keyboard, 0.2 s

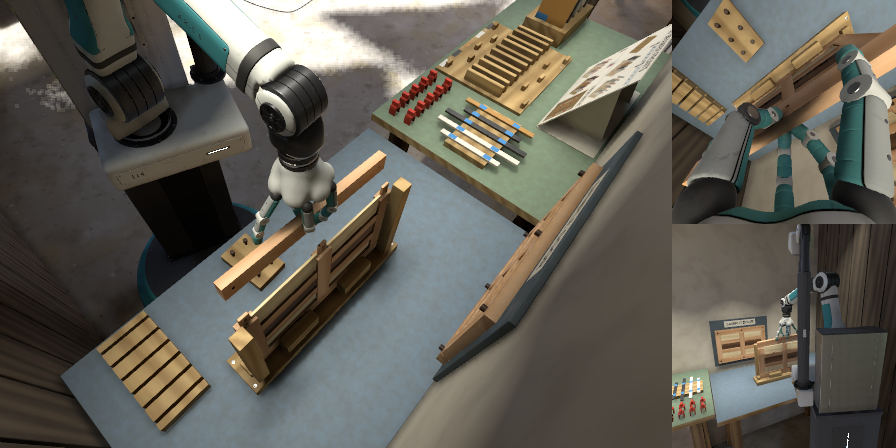R -26 590 383, 5 100 -4, 73 -6 -68, 16, tips 0 -17 147, 89 -29 145, 9 13 146, -8 13 146, -89 -29 145. Base. Camera 934, 4 85 53, 100 -5 0

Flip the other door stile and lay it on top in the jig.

> d11 r10 s24 i1 x15
